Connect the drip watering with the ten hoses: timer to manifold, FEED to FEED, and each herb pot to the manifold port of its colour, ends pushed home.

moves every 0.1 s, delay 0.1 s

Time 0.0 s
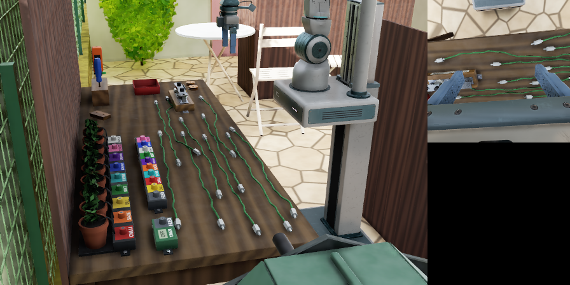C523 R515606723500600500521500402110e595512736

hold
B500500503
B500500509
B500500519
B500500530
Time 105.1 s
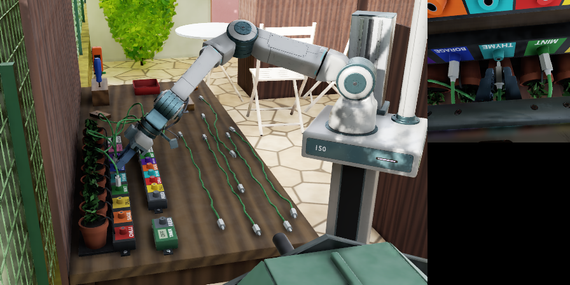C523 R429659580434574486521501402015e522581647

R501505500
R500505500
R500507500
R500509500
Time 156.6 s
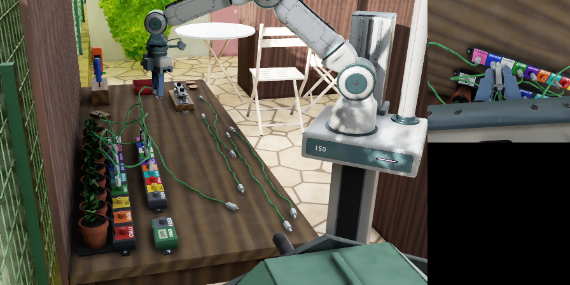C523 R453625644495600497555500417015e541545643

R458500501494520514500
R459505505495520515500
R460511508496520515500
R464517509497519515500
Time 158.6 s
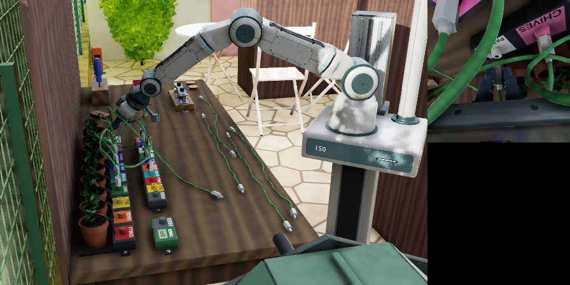C523 R413657652436574521469500405015e524568624

R501502501
R501504501500500501500
R501505501
R501505500
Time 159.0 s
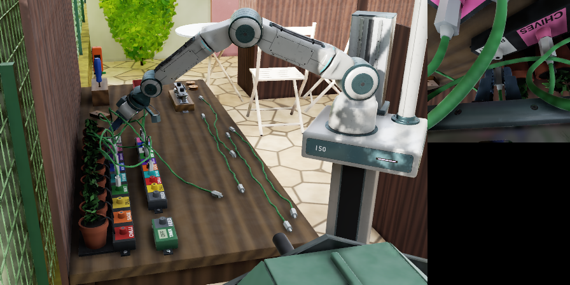C523 R414658652436574521469500405015e524568624

R500506500
R500506500
R500506500
R501506500
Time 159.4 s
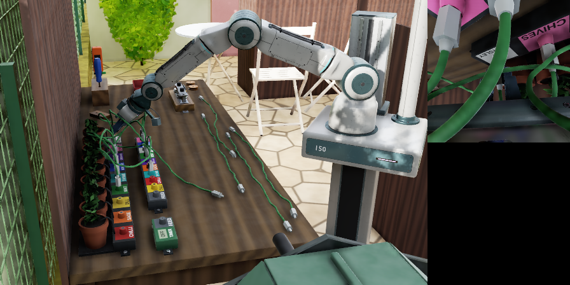C523 R414660652435573521469500405015e524569624

R501509500
R501511500
R501512500
R501513500
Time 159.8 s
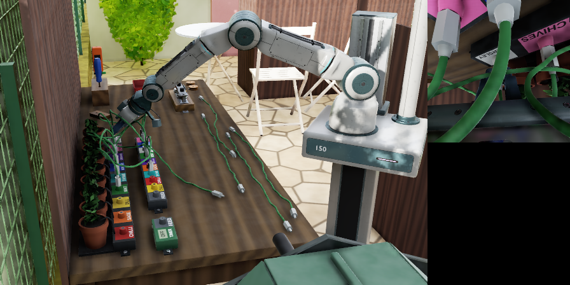C523 R414661652434572521470500405015e523570623

R501515500
R501517500
R501519500
R500522500
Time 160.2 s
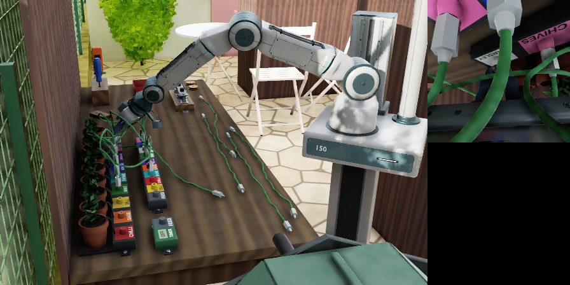C523 R414661652433571521470500405015e523570623

R500524500
R500526500
R500528501
R500529501
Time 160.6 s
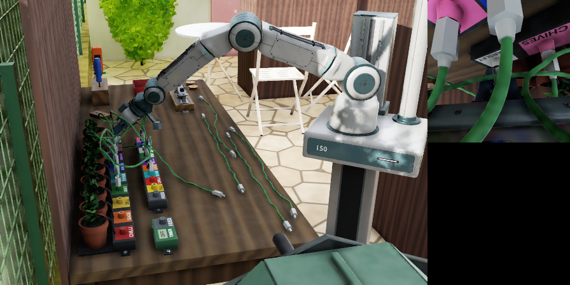C523 R414662652432571521470500405015e523571623

R497503500500500500500
hold
hold
hold
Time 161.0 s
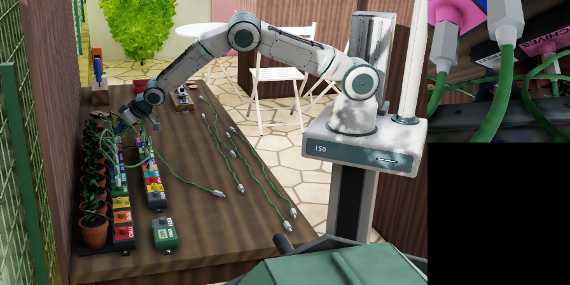C523 R414663652433571521470500405015e523571622

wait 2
R497503501500500500500
R497501500
R497499500
hold
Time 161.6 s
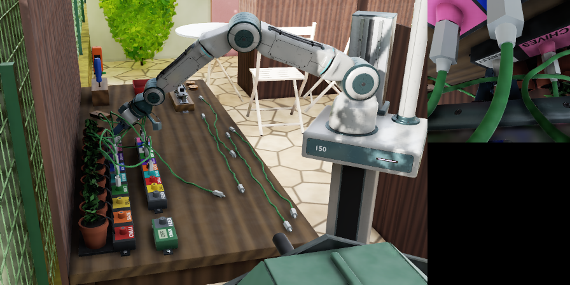C523 R414663652433571521470500405015e523571622

hold
R500500500500500500500
hold
hold
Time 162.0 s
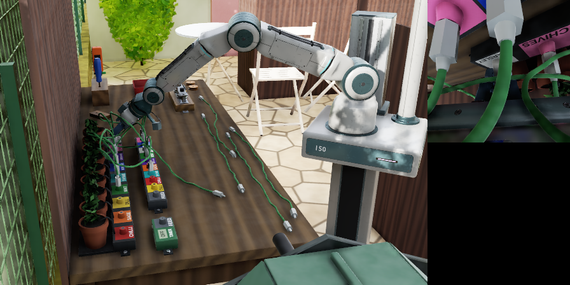C523 R414663652434572521470500405015e523571622

hold
R500500500500500500514
hold
hold
hold
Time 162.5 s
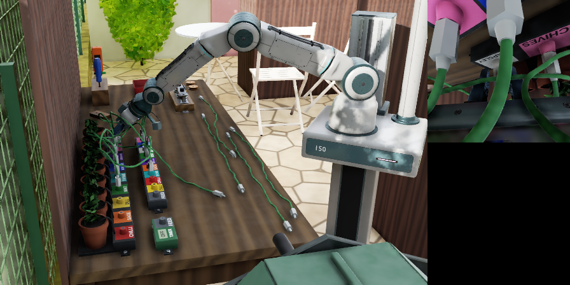C523 R414663652434572521470500405029e523571622

R503497499500500501500
R509488497
R518476494
R528467491500500499500
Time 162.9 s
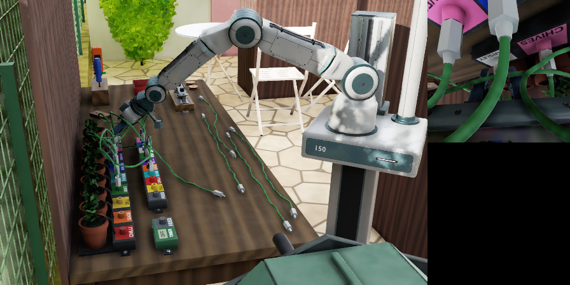C523 R416659651433571521470500405029e524568622

R536463489499501495500
R541461488497503489500
R544463484494504483500
R547471475492505478500
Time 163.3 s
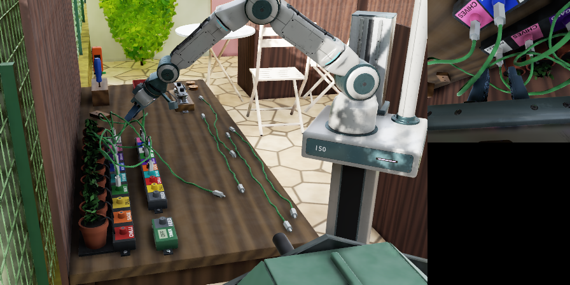C523 R432644646441578521467500406029e535550618

R547482466491505476500
R544495455491505475500
R542505450490506475500
R540511446489506475500
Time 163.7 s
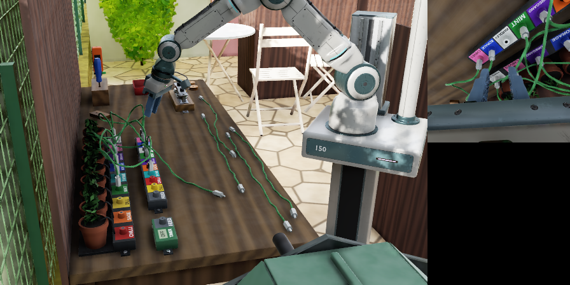C523 R451638630472595512460500408029e544540616

R538513446489506476500
R537515446488506476500
R536517445488505476500
R535519446487505476500
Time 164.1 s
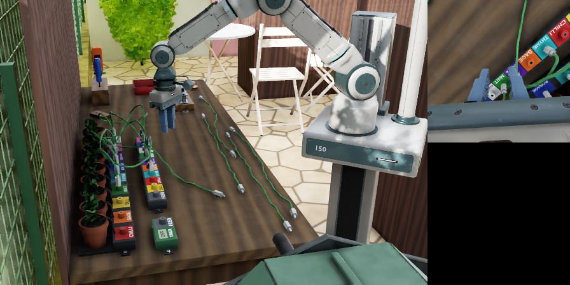C523 R467643607506600496452500412029e542543612

R535520447486506477500
R533520450486506478500
R531520454486506478500
R527519460485506478500
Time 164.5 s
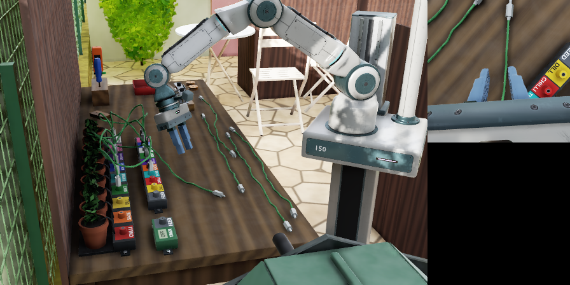C523 R481652585536590476445499417029e535552610

R522518469486505481500
R517517479489504486500
R512514486493502491500
R506507494497501496500
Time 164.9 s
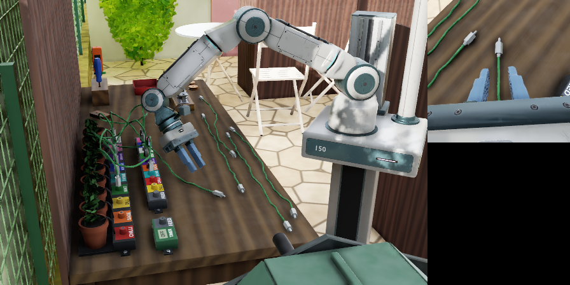C523 R489660573554573458439499421029e527563612

hold
hold
hold
R509505492500501500500e502496501
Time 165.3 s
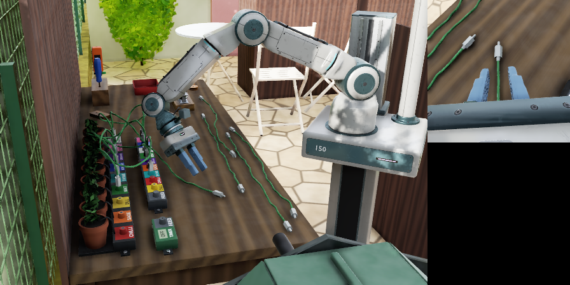C523 R490661572555571457439499421029e526566612

R519510484500503500500
R525514481500505500500
R525516481500506500500
R520518485
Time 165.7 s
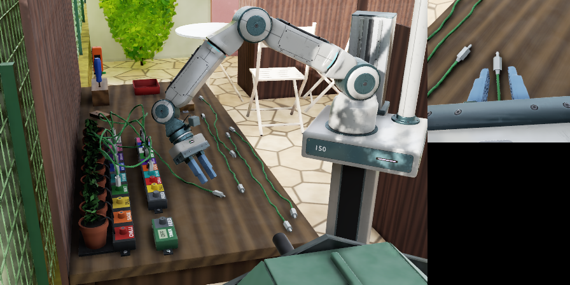C523 R498665566553571454435499424029e528563611

R514518490500502500500
R508516494
R504512497
R502506499
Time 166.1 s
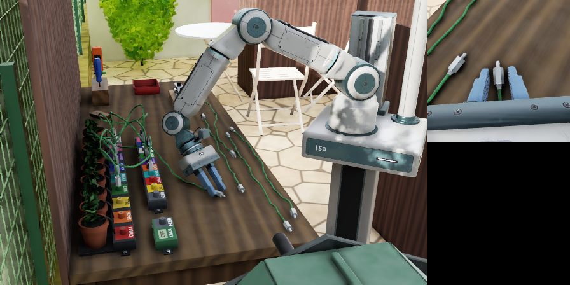C523 R503672562551571452432499426029e527564609

hold
hold
R500500500500500500471
hold
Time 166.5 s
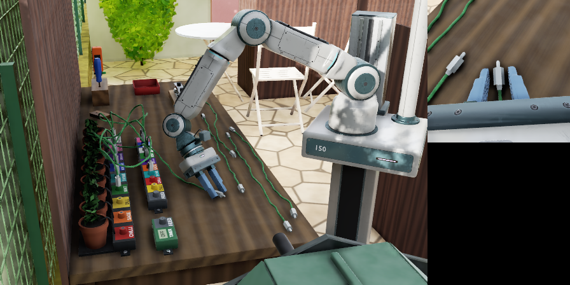C523 R503673562551571452433499426026e527565609

hold
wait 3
R500489501501499500500
R499477502502498501500
R497466507505496506500
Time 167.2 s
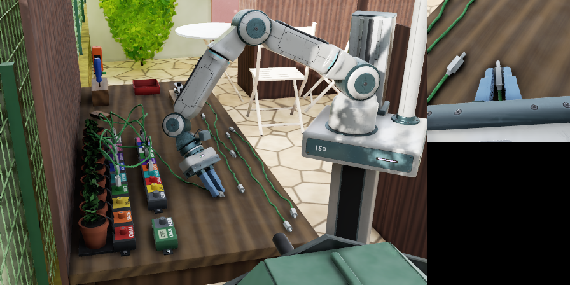C523 R503672562552571453433500426015e528564609

R494462513509493510500
R490460521511490514500
R487463528512487517500
R482469535511487518500
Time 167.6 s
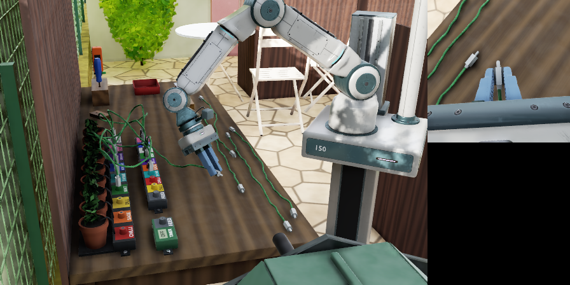C523 R501656567545583466440500420015e537550606

R479475540511487519500
R476483544510487519500
R475487545509488520500
R474492546508488520500
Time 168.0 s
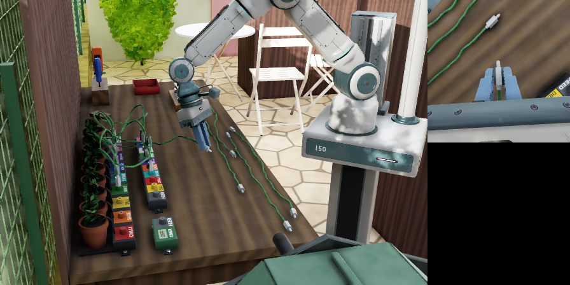C523 R492645584525596488457499410015e548538607

R473494546508488521500
R472496546507488521500
R472497544505487521500
R471499544504487521500
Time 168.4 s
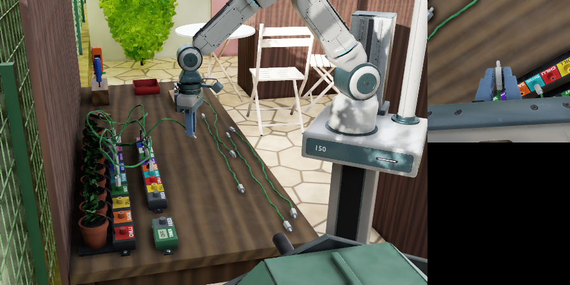C523 R481642604496600501474500403015e554532611

R469499543503488522500
R467499540502488522500
R464499537501488522500
R459501530500488522500
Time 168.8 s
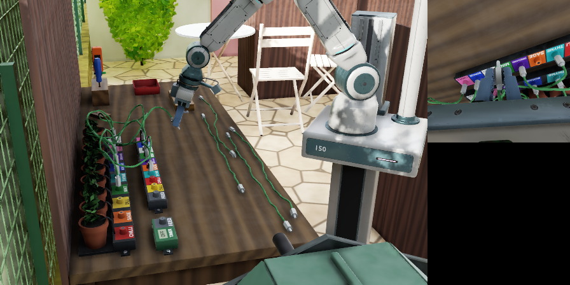C523 R468642622465594502493500400015e556530620

R455502521499488522500
R456510507498488522500
R461518496497488521500
R474524492497491516500
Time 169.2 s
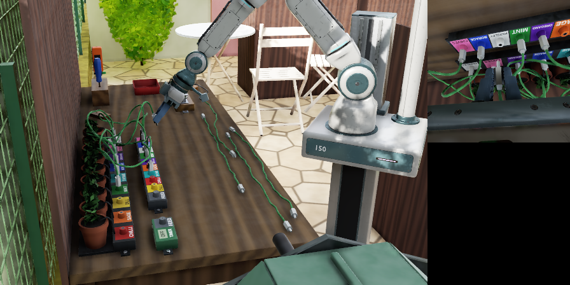C523 R451644632438578493511501401015e549536639

R486526494497494511500e481531528
R495525496
R498520498
R499511499499500500500
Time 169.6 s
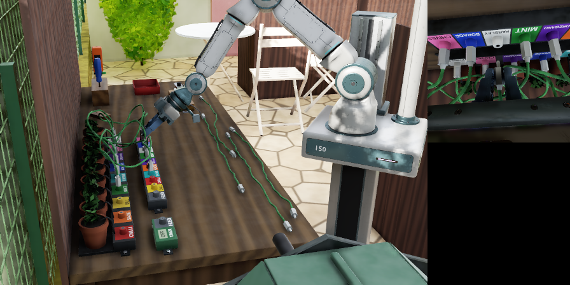C523 R443654630426566485521501402015e541548652

hold
R501501500
hold
hold
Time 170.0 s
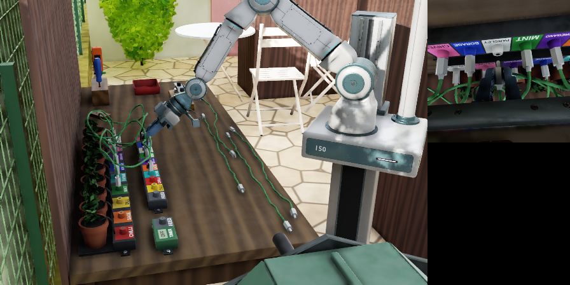C523 R443657630426566484521500402015e540551653

R501502500501500500500
R501504500
R501505499
R500505500
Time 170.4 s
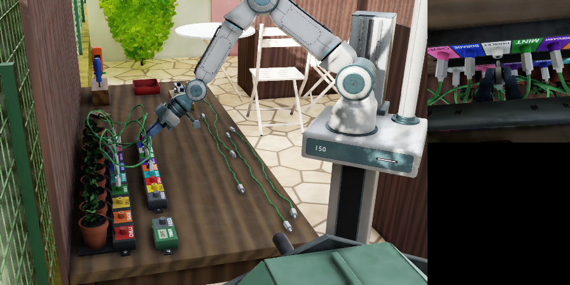C523 R443658630426566485521501402015e540551652

R500506500
R500506500
R500506500
R501506500
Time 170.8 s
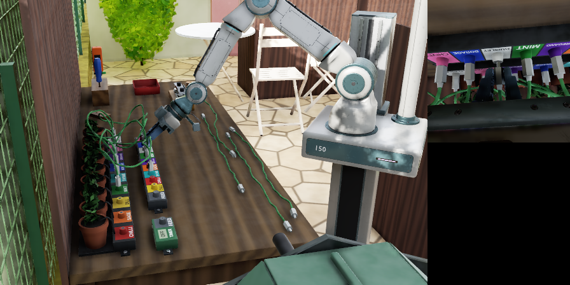C523 R443660630426566485521501402015e538552652

R501508500
R501510500
R501511500
R501512500
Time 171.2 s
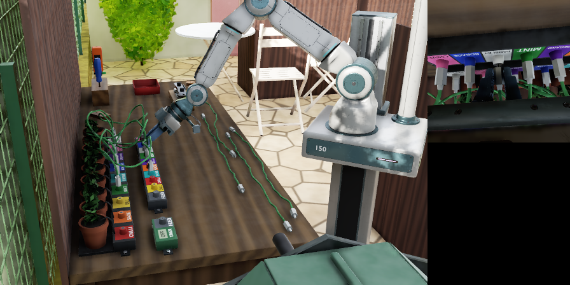C523 R443662630425564485521501402015e538553653

R501514500
R501516500
R501518500
R501520500
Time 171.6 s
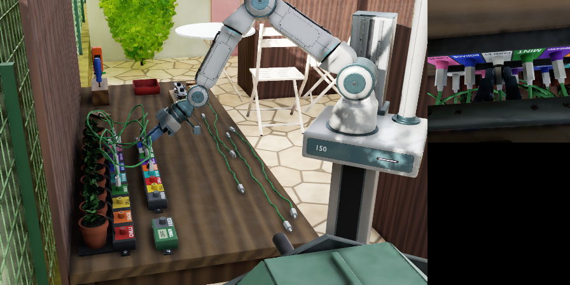C523 R443662630424563485521501402015e537554653

R501522500
R501522500
R501524500
R497502500500500499500
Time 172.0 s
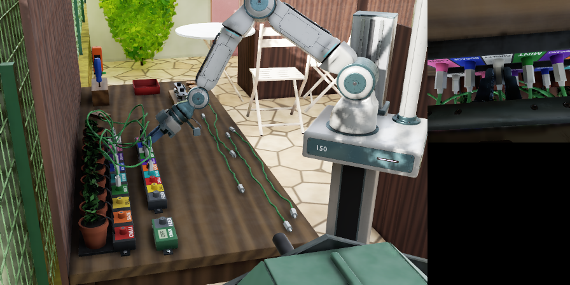C523 R443663630423563485521502402015e536555653

R497502500500500499500
hold
hold
hold
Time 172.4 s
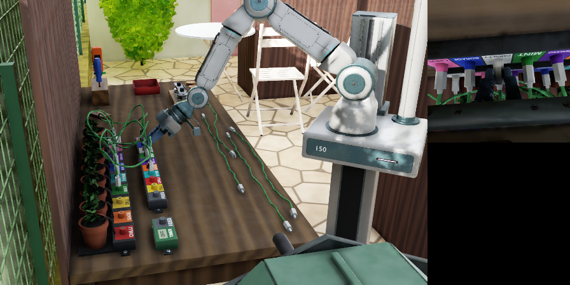C523 R443663630424563484521501402015e537555653

hold
R497500500
R497499500
R498498500
hold
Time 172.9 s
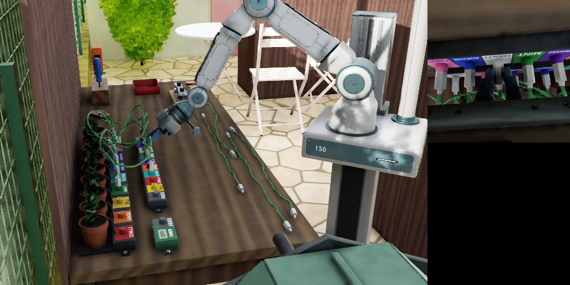C523 R443663630424564484521501402015e537555653

hold
R500500500500500500500
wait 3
R500500500500500500514
hold
hold
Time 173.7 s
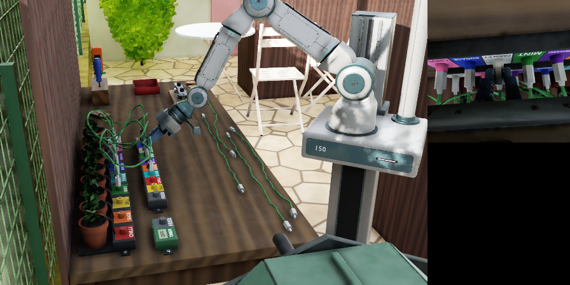C523 R443663630424564484521501402028e537555653

hold
R503497501
R509490502500500501500
R515484503500501500500
R519482503500503497500
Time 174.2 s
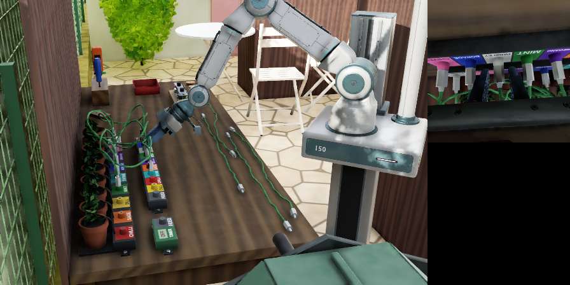C523 R445661630424563484521501402029e539553653

R522484503501506493500
R524487502502510488500
R526489499502514484500
R527491496501516482500
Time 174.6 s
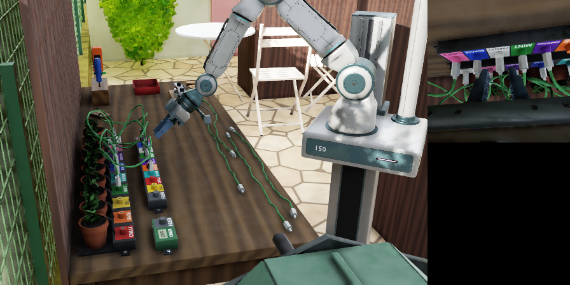C523 R454654631430571492513501401029e545541645

R528493494500517481500
R528494492500517481500
R528495489499517481500
R528497487497517482500
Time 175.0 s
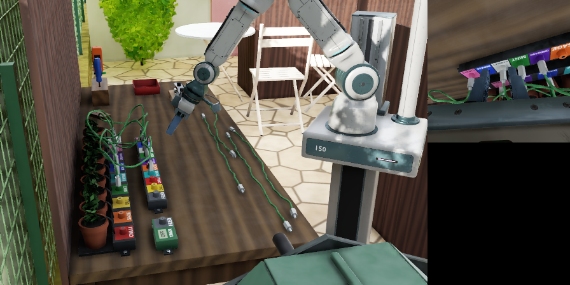C523 R466651629450587506489500401029e551533619

R529499486496518482500
R529500486495517482500
R528500484494517482500
R527501483493517482500
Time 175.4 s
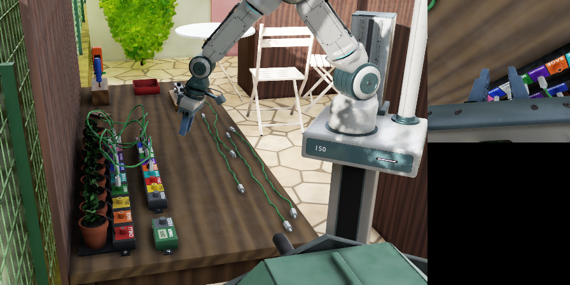C523 R478650623476597509464500407029e555533603

R527502482492516483500
R527502482490516484500
R526502482489517485500
R525502481488517485500
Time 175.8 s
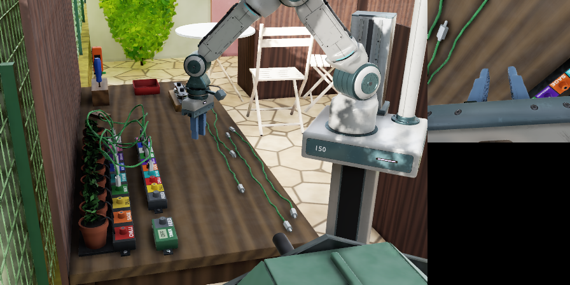C523 R489651615502600499443500418029e554535601

R525503479487516486500
R524503479487516487500
R524503479486517488500
R522504479485517489500
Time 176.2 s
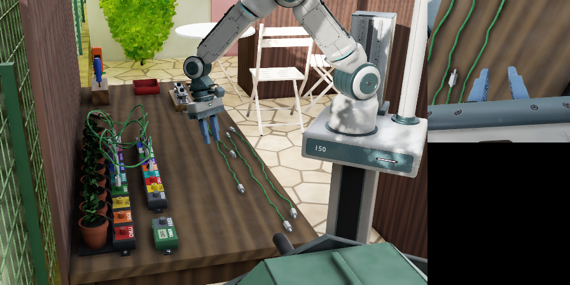C523 R500652606519596478424500435029e551536604

R521505478484517490500
R520505478484516491500
R519507478483516492500
R517509478483516493500
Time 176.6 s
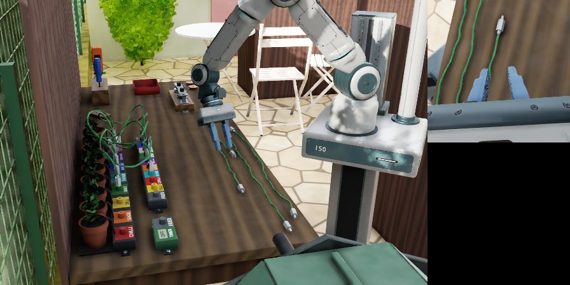C523 R509654597524584451410500456029e549537610

R514511480485515494500
R510512482489511496500
R507512487493506498500
R503507493
